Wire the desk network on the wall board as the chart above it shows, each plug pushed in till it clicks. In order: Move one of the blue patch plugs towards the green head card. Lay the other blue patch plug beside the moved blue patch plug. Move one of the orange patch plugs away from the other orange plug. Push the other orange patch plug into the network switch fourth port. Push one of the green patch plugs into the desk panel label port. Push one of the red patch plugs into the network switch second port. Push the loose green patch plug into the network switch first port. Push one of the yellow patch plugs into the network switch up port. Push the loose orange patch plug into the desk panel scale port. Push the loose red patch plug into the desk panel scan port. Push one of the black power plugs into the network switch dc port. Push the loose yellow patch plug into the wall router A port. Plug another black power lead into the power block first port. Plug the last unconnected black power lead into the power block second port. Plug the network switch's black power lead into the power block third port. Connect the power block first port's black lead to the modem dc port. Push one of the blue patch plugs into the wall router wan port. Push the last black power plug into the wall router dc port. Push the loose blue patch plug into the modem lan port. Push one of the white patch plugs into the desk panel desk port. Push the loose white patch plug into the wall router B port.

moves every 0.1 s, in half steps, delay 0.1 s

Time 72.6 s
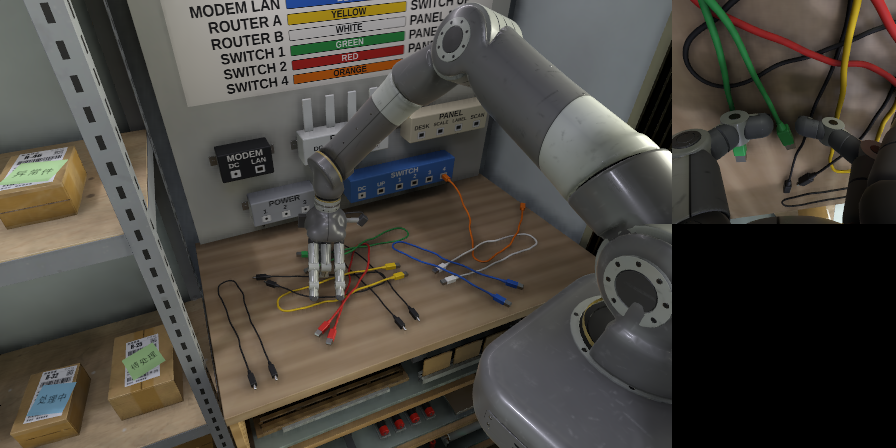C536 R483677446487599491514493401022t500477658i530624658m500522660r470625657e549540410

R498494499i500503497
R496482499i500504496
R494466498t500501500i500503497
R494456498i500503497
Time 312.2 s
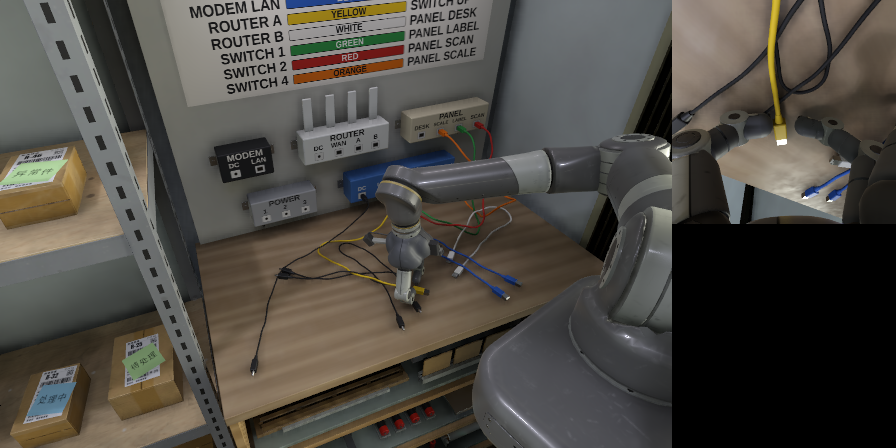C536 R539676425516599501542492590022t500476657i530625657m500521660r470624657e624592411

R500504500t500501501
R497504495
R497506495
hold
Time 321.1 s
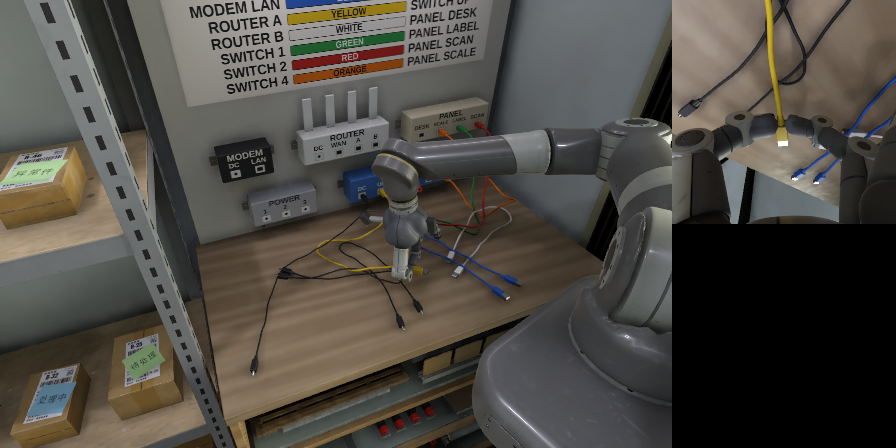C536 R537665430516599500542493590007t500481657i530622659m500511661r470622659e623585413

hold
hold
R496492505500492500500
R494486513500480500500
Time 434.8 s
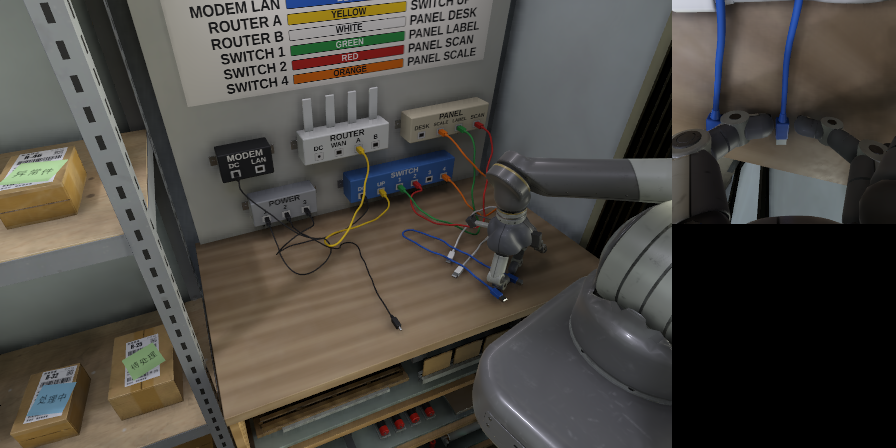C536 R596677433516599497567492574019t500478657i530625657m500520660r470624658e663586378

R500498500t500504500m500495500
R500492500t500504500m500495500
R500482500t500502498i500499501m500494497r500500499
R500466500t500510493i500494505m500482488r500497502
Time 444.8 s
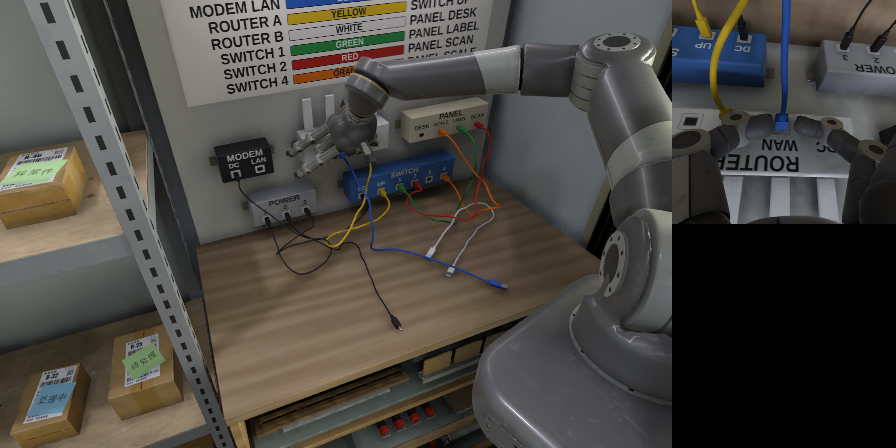C536 R498621490476582553408499460019t500478657i530625656m500521660r470625656e605553417

Rt500495502
R504502501
R504498499t500496502r500500501
R506492494
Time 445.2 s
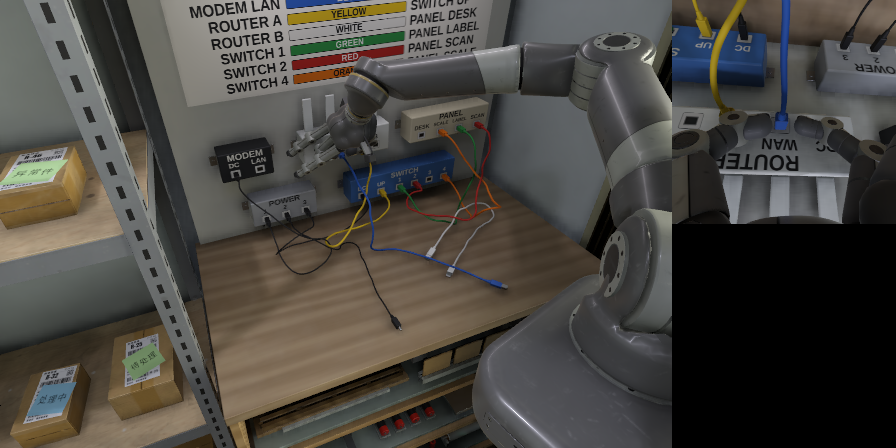C536 R498621490476581553408500460022t500476657i530625657m500521660r470625656e605553417

R511480478e517488493
R514466462t500502500r500499501e524480489
R521454446500504500500t500504499e526466483
R525454432498512499500e524454478
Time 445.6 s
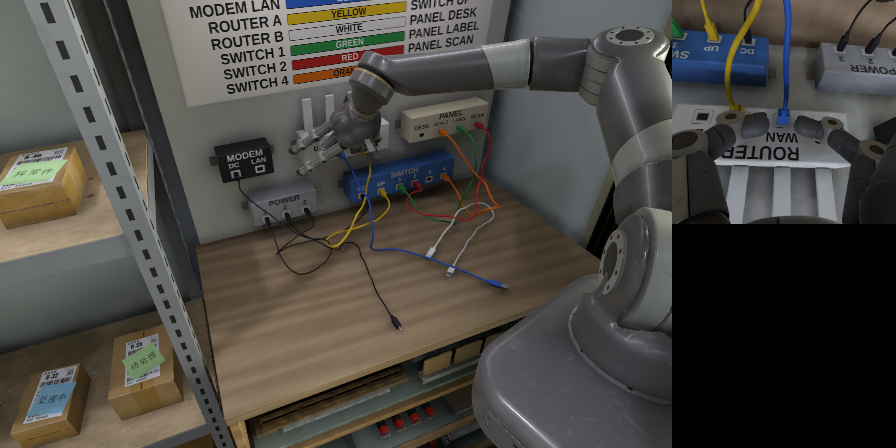C536 R500617486476581553408499460025t500473659i530625657m500521660r470625657e609550415

R523464426494530498500e502448482
R523476426492548500500
R516486428487564500500
R518494430485578500500e429454501
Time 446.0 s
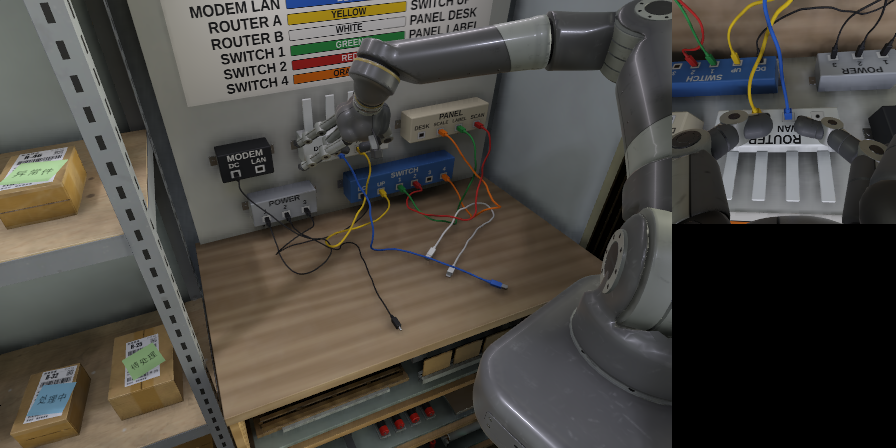C536 R506609470488583555402498481021t500476658i530625657m500521660r470625657e610539411

R518500430487584502500e425468504
R518506430486586504500e434482504
R518508430488586505500e446492504
R518508430489584507500e458504506
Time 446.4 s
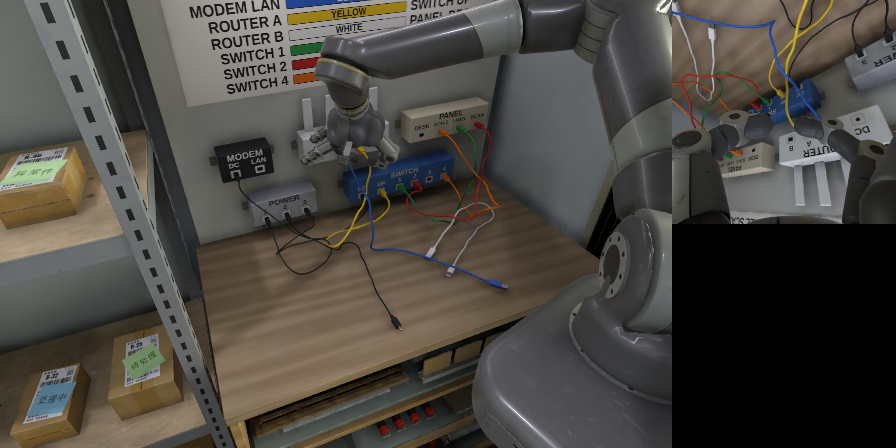C536 R511609454516588544409495542021t500477658i530625657m500521660r470625657e597532412

R518512430491584510500e474514509
R520512431493586510500e490524513
R520512431495584511500e503534516
R520514431496584511500e518544516
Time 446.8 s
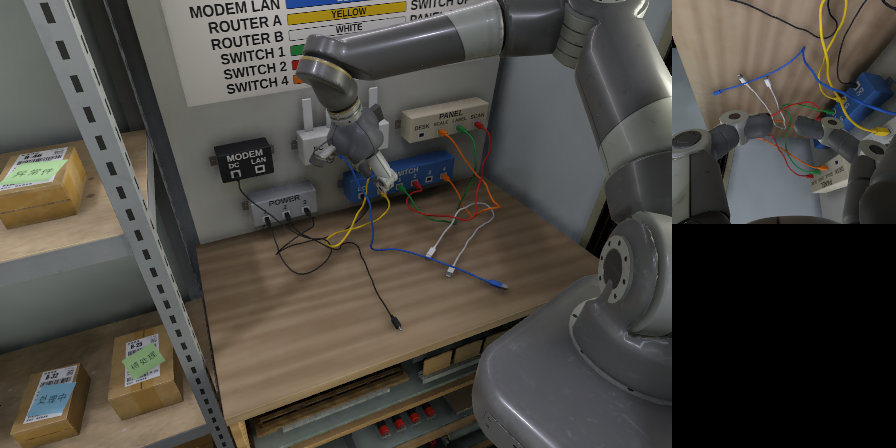C536 R516611438531592523454494588021t500477658i530625657m500521660r470625657e592535413

R520516431498584512500e529554515
R519518433498582512500e535564515
R518530436501574511500e539574514
R515546444501568509500e538588514
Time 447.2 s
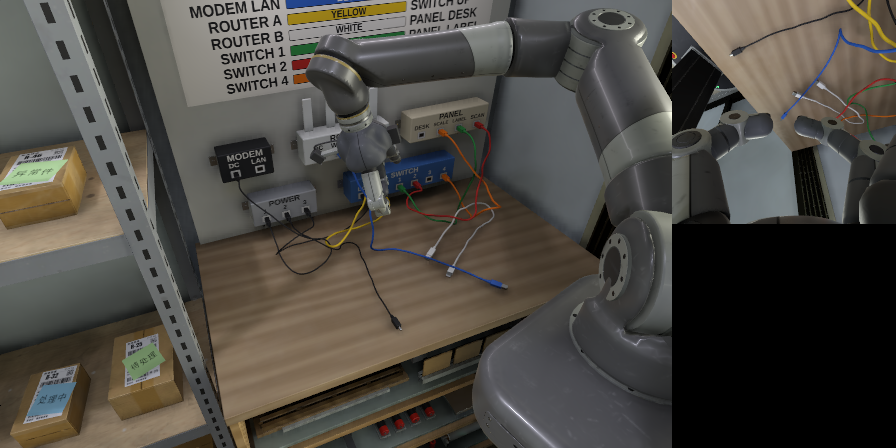C536 R520614423529596503517492598021t500477658i530625657m500521660r470625657e598546417

R513566452502558507500e534598511
R511580459503548505500e525600506
R510586461505544506500e527600500
R510590461505544504500e527598494
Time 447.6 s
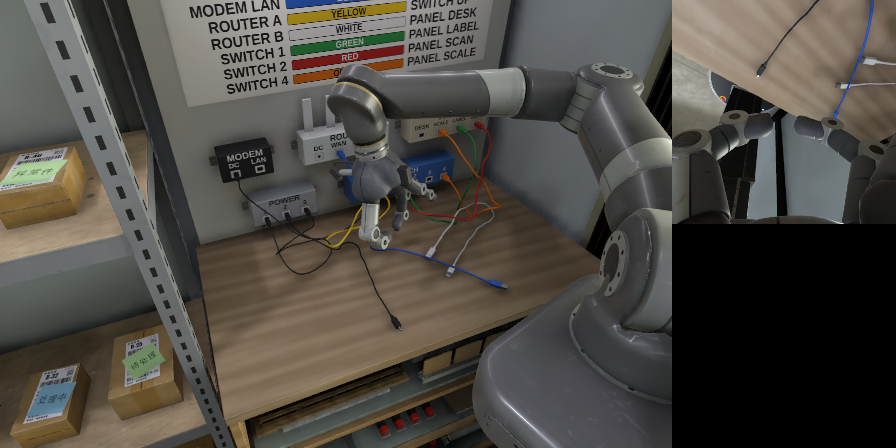C536 R523628411522597493559492580021t500477658i530625657m500521660r470625657e606567419

R511590464505544504500e525600487
R511588466505542504500
R511582466505540504500e527570479
R508574469506536502500e522554482
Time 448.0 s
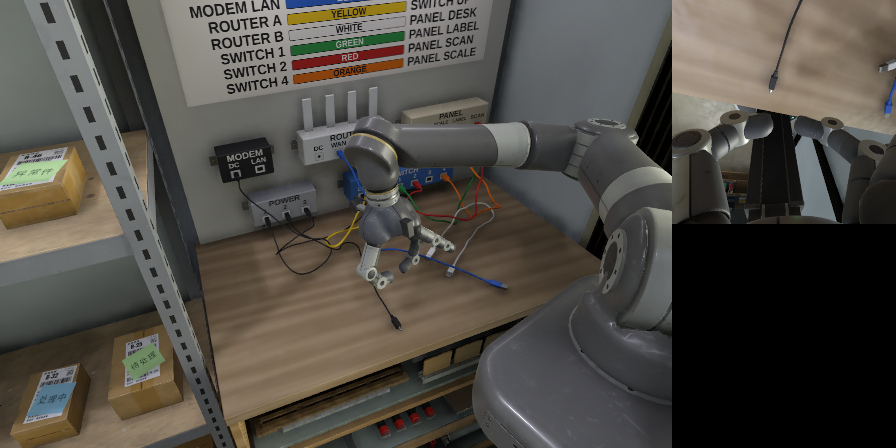C536 R525648403517598490583491555021t500477658i530625657m500521660r470625657e612589416

R505554476504526501500e515538486
R505534485504516501500e511520491
R504516495502508501500e508506496
R501504498
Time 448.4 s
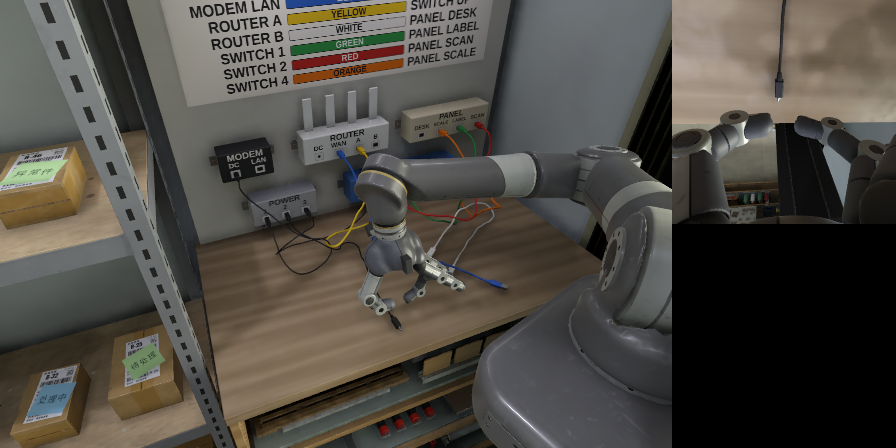C536 R527661398514599491593491536021t500477658i530625657m500521660r470625657e616598413

hold
hold
R498512508500498500500
R493528515
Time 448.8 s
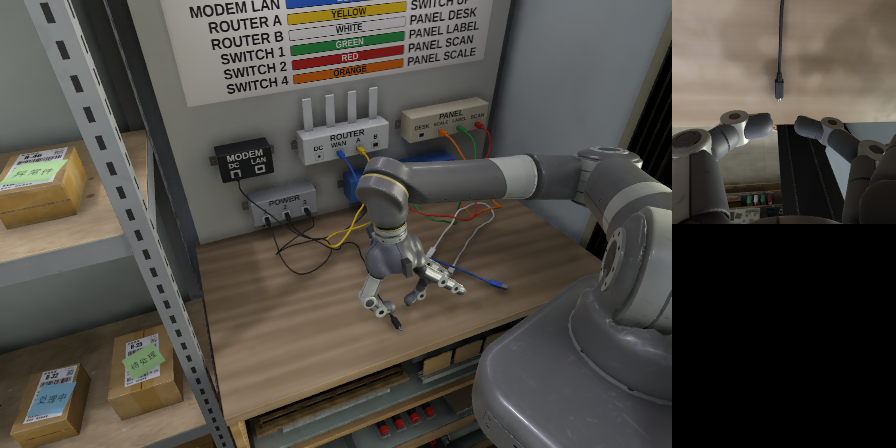C536 R527662398513599490593491535021t500477658i530625657m500521660r470625657e616598413

R490544518499496502500
R490554518499496502500
R495550511e494504500
R496538505e497498501
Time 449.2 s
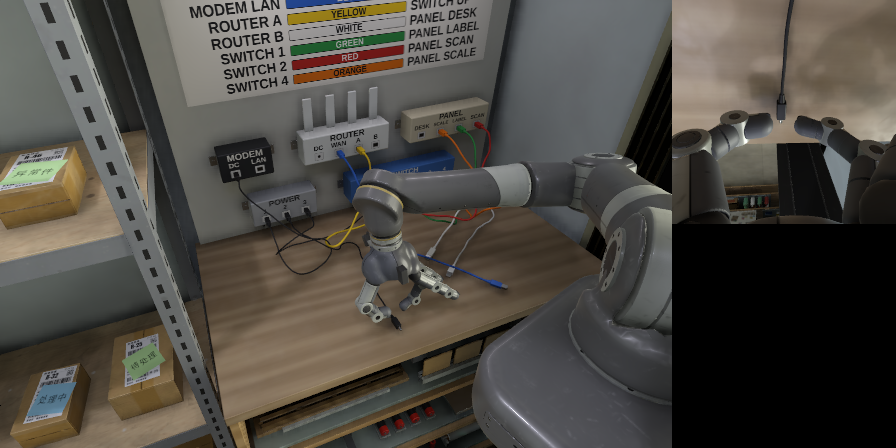C536 R525671401513599490592491538021t500477658i530625657m500521660r470625657e614602412

R499524502
R501514498
hold
hold
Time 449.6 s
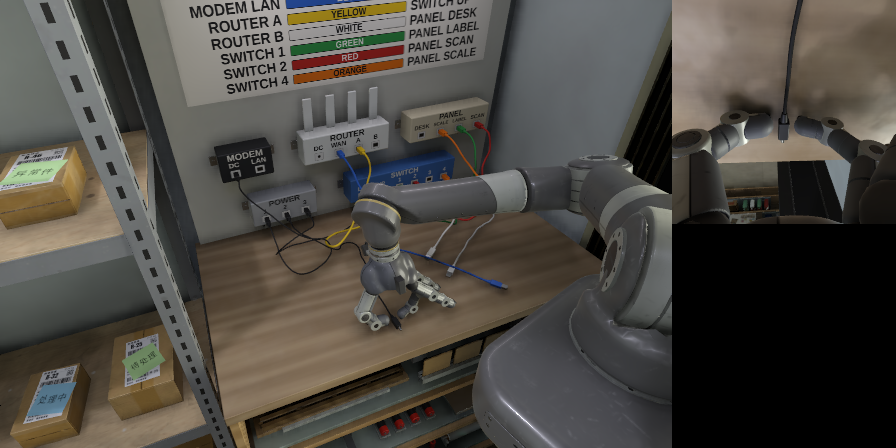C536 R524677402513599490592492538021t500477657i530625657m500521660r470625657e614602412

R500502500t500502500m500496500
Rt500503501
Rt500503501m500495500
Rt500503501m500495500
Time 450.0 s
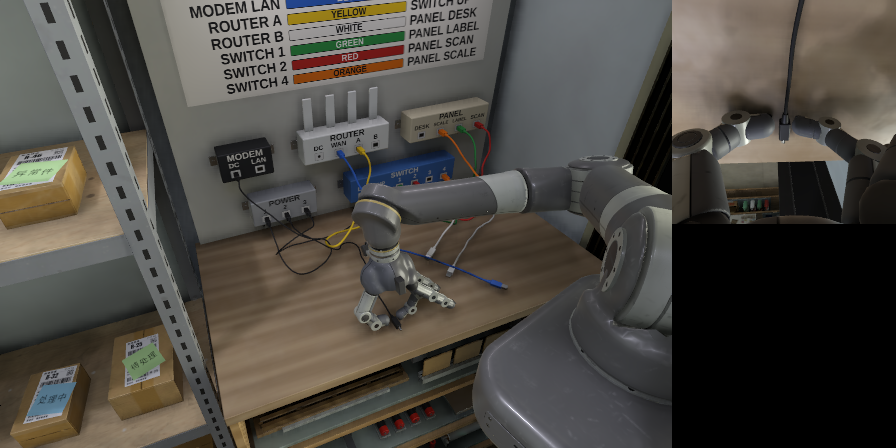C536 R524677402513599490592492538016t500479657i530625657m500518660r470625657e614602412

Rt500503500m500495500
Rt500503500m500495500
Rt500500501m500500501
Rt500506497i500496503m500489494r500498502
Rt500513492i500493506m500478484r500495504
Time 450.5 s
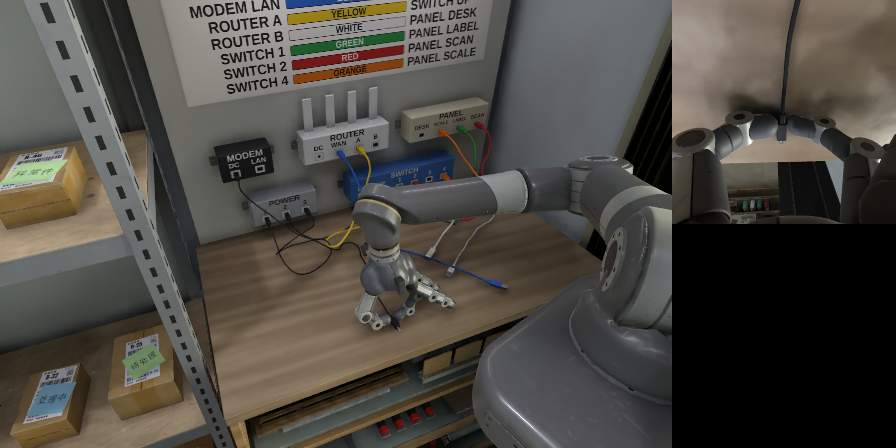C536 R524677402513599490592492538009t500481657i530625657m500514660r470625657e614602412

Rt500519488i500493506m500470477r500491507
Ri500492506m500472479r500492507
R500492500t500519489i500492506m500470479r500492506
R500480500i500492506r500492506
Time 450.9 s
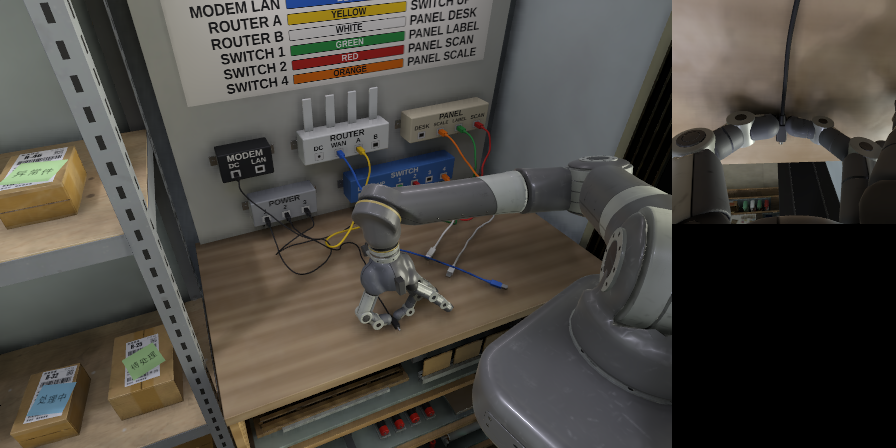C536 R524677402513599490592492538006t500483656i530617663m500512658r470617663e614602412

R500462500i500492505r500492505
R500448500i500492505r500492505
R501452498t500519488i500492505r500493504
R500466500i500492505r500492504e499486504
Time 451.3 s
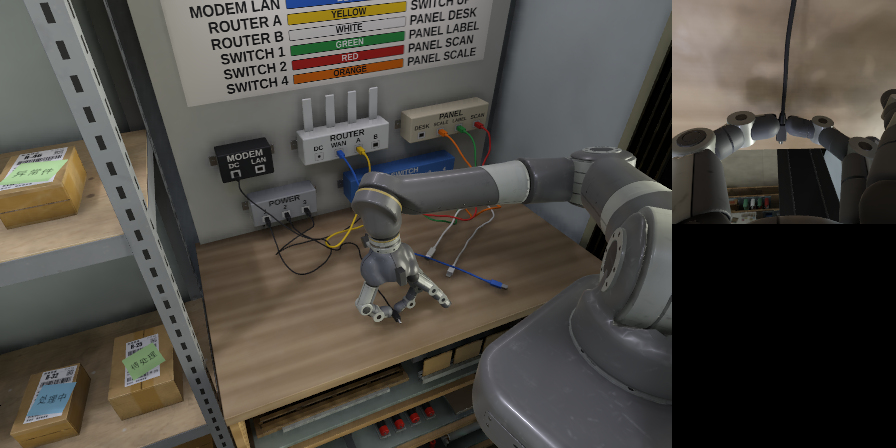C536 R524669402513599491592492537005t500483657i530607670m500511659r470607670e614597414

R500482500i500492504r500494503
Ri500495502r500494503
Ri500497501r500494503
Ri500497501
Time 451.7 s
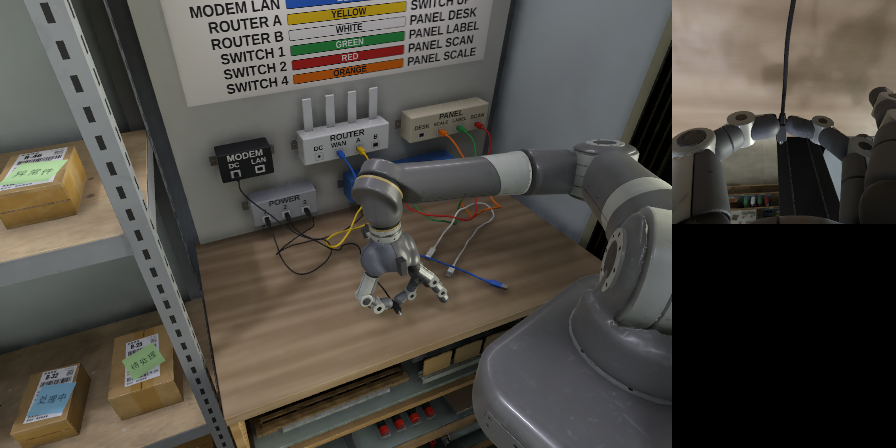C536 R524665402513599490592492538005t500483657i530598675m500512659r470600674e614595414

Ri500508496r500509495
Ri500519488r500519488
Ri500519488r500519488
Ri500518487r500518487
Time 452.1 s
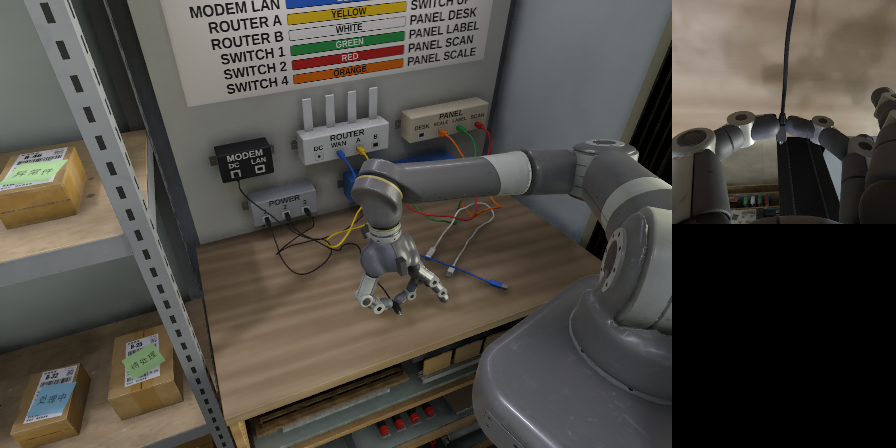C536 R524665402513599490592492538005t500483657i530604671m500512659r470605671e614595414

Ri500512491r500513491
Ri500509493r500509493
Ri500506495r500506495
hold
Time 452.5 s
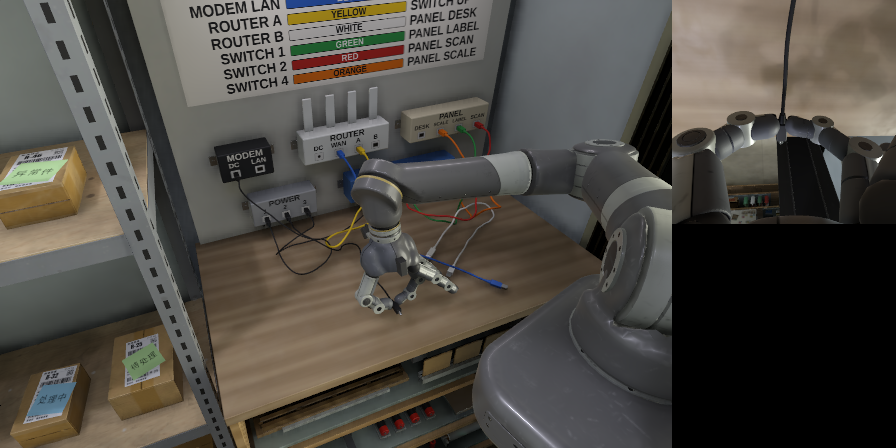C536 R524665402513599490592492538005t500483657i530623658m500512659r470624658e614595414

hold
hold
R497494503500490500500
R493484508500478500500
R486474512500464500500
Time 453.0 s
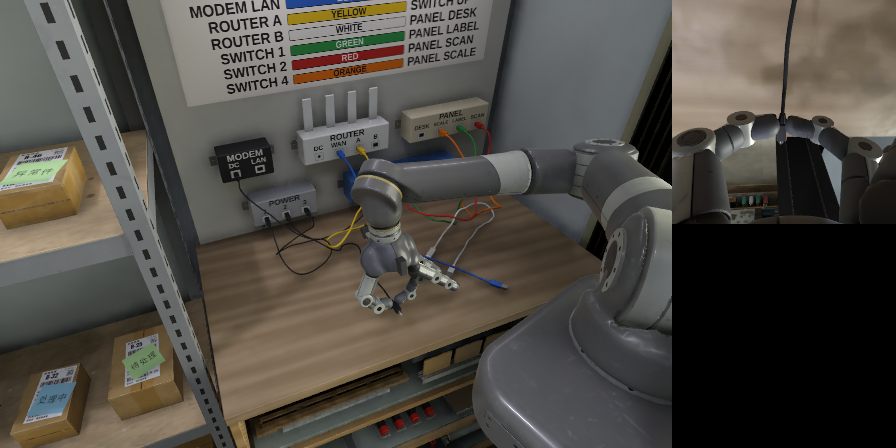C536 R524664402513599491591492541005t500483657i530626655m500512659r470627655e614594415

R481464515500452500500
R478456518500442500500e467440517
R474452521500438500500e464440514
R474452521500436500500e469432511
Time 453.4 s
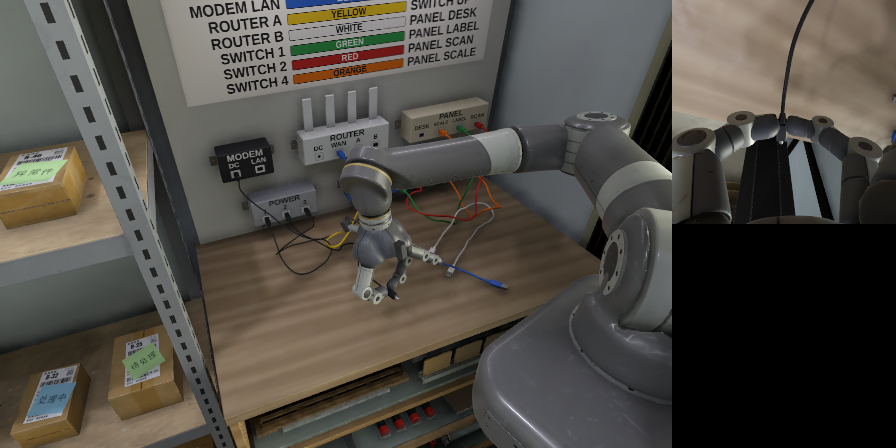C536 R520657405516599496571491570005t500483657i530626655m500512659r470627655e608583418

R474452521500434500500e475430507
R474450521500434500500e476436503
R474450521500434500500e479438500
R476452524500436500500e484442497
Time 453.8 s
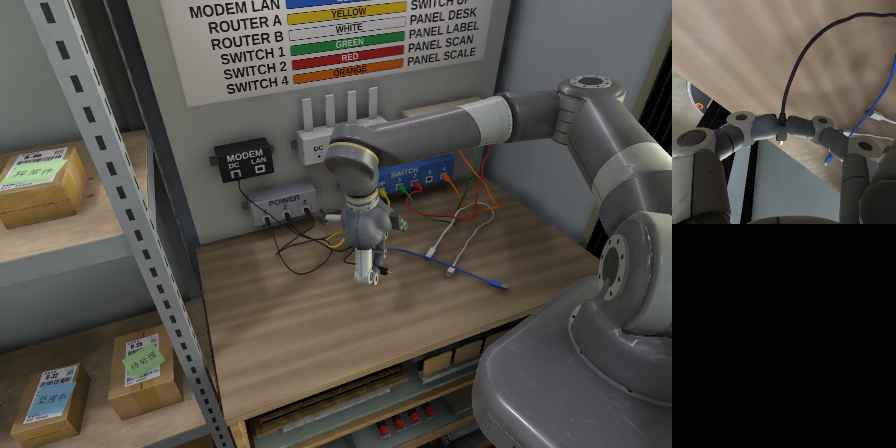C536 R514646410516599504527491596005t500483657i530626655m500512659r470627655e601568420

R476450524500436500500e489446495
R476444530498434499500e494446492
R477440541498434499500e495448490
R477438554496436499500e495446488
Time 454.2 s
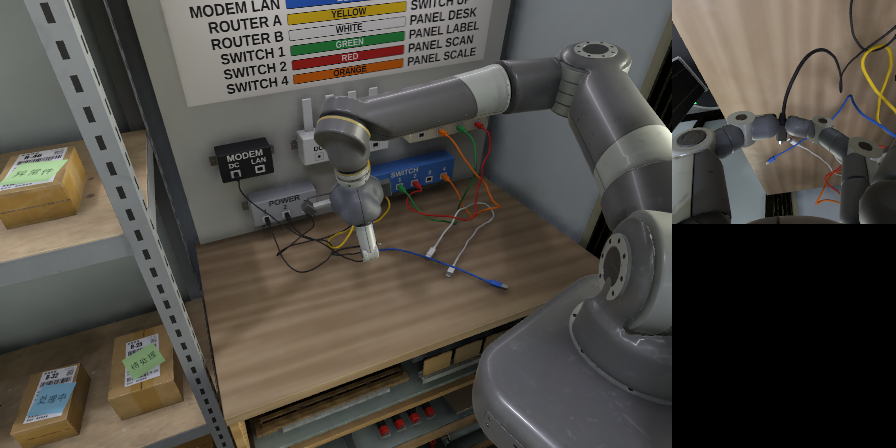C536 R509634416512599511476492597005t500483657i530626655m500512659r470627655e598555419

R481440561497436497500e496448486
R480452565497434495500e491458489
R480466565497434495500e488470492
R480482565499434496500e485480495
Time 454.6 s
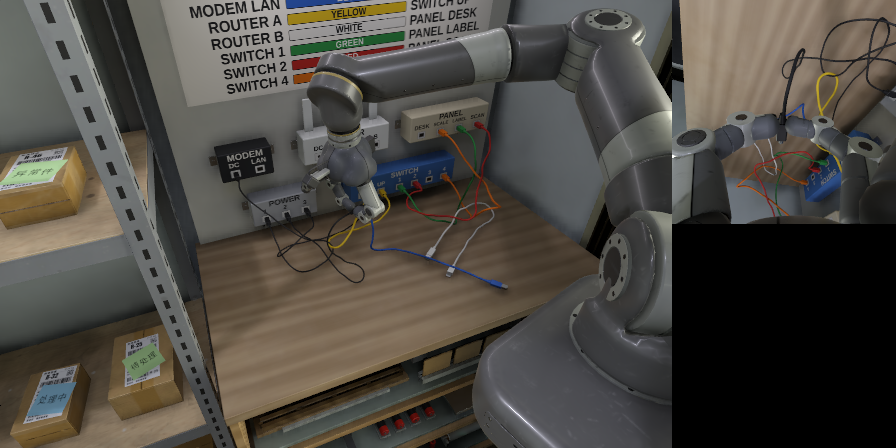C536 R504622430508599513431496573005t500483657i530626655m500512659r470627655e596544416

R482492566499434496500e484488497
R481496567502434494500e485494500
R480498565502434494500e483498501
R480500565504434495500e482502503
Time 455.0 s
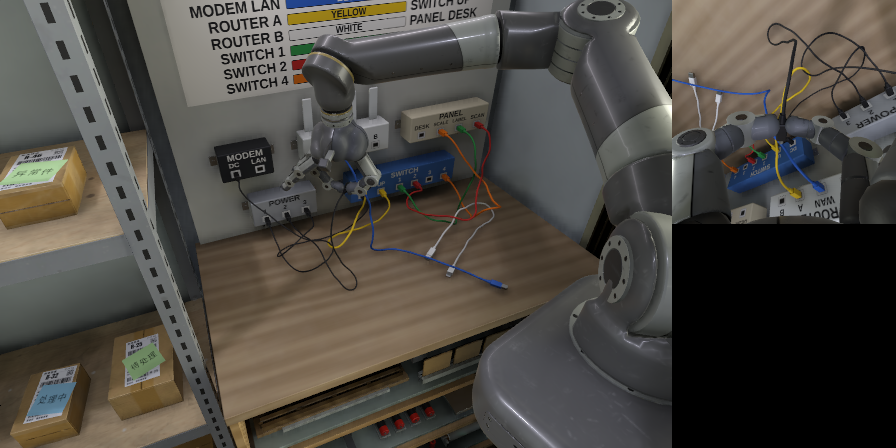C536 R499619444505599516404500529005t500483657i530626655m500512659r470627655e593540416

R482504566504436495500e484506503
R482508566503438497500e484510505
R480512565503444497500e479514506
R478514564505458497500e475518507
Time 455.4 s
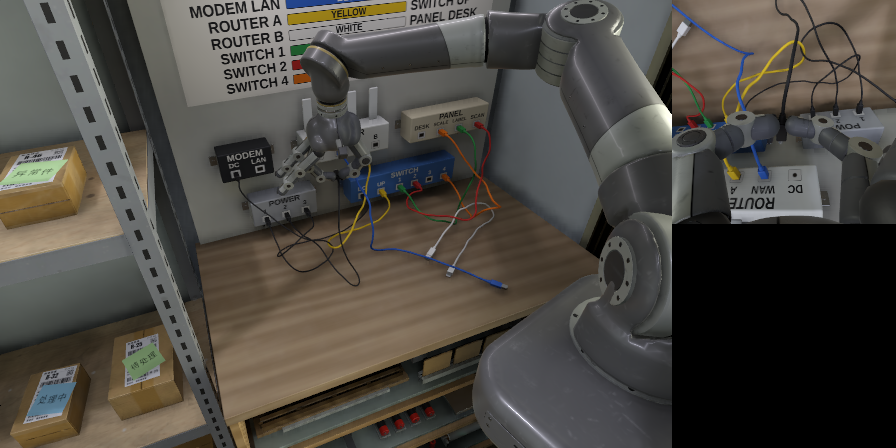C536 R495620459500598518402504479005t500483657i530626655m500512659r470627655e588542416

R477512560504472499500e470520508
R481510555502486501500e469520507
R483510549502496501500e467518504
R487508536e474514502
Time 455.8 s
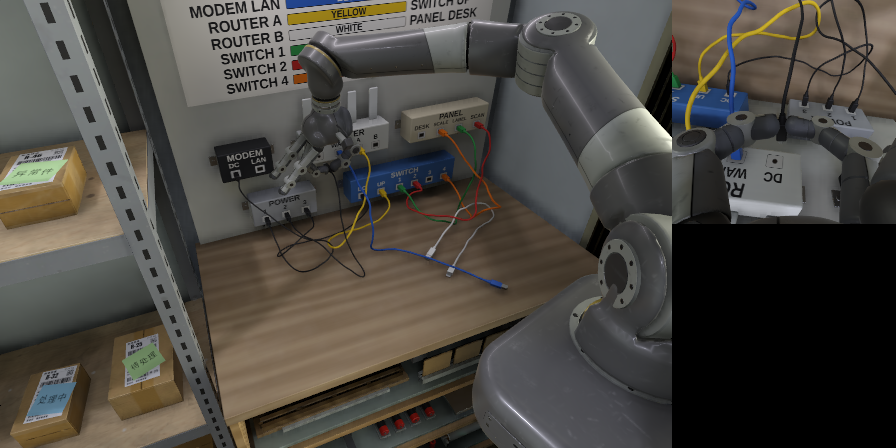C536 R490622473497598519410506457005t500483657i530626655m500512659r470627655e581546418

R491504522
R495500509
hold
hold
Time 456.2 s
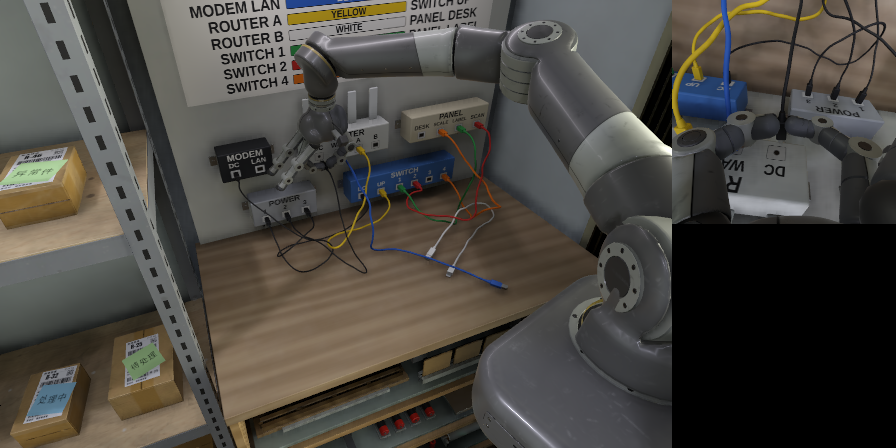C536 R488624479497598519410506457005t500483657i530626655m500511660r470627655e576548418

R500498506
R498496514498502499500
R497496516
R496498513
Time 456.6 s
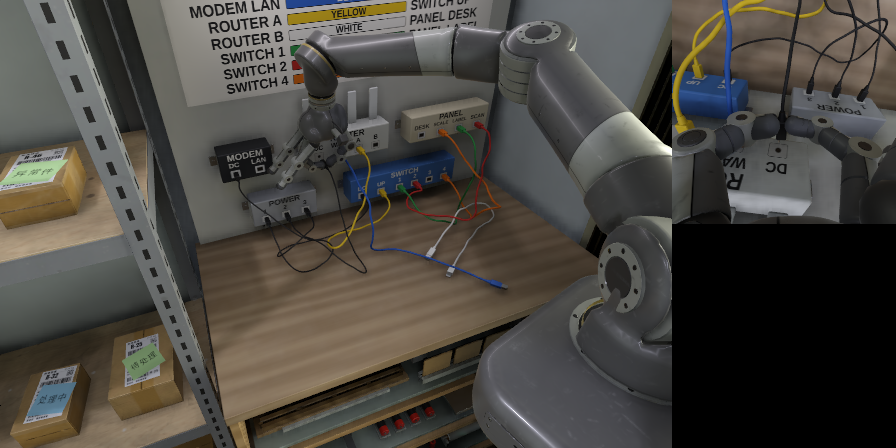C536 R488623480498598519410506457005t500483657i530626655m500511660r470627655e575548418

R496500511
R497500510
R495500509
R496498507502500501500
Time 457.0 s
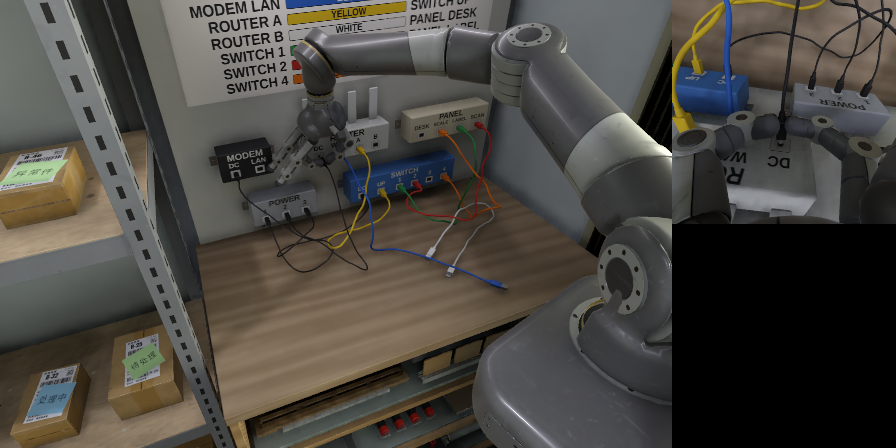C536 R487623483498598519410506458005t500483657i530626655m500511660r470627655e572549418

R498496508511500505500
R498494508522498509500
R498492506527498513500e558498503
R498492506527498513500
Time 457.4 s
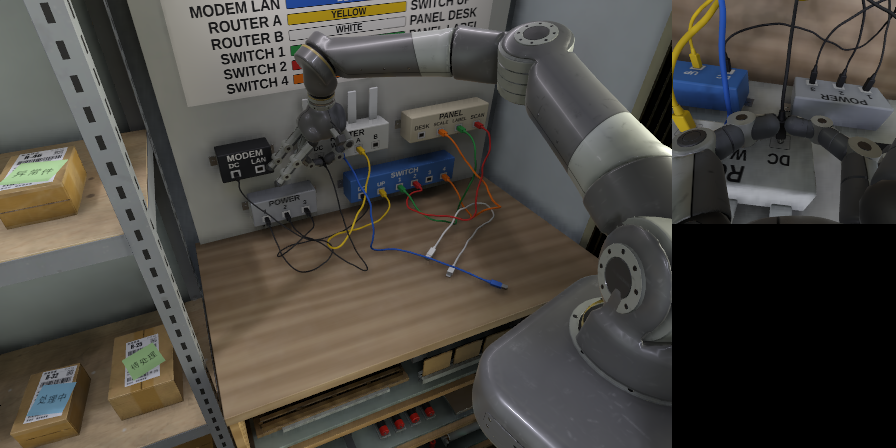C536 R486623483495596527409507458004t500483657i530626655m500511660r470627655e577548418

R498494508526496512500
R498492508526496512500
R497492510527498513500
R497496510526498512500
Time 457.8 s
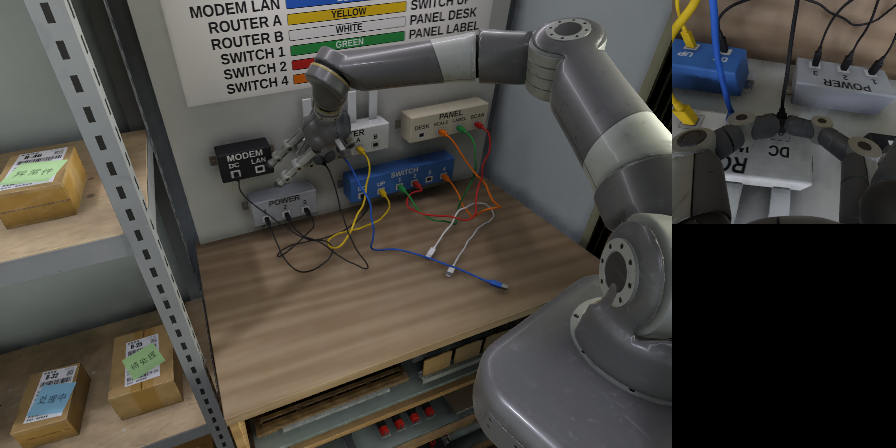C536 R486622484486588545409507458004t500483658i530626655m500511660r470627655e587548418

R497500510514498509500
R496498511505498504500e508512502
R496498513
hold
